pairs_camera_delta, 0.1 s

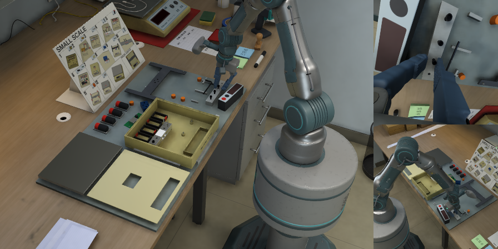R 131 -167 2032, -15 70 70, -89 -40 21, 20. Base. Camera 1259, 1 -75 -66

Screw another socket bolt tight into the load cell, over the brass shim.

position x=+1 y=+1 z=+1 rotation rx=-0.1 ry=+0.3 rz=-0.4 grip=-14
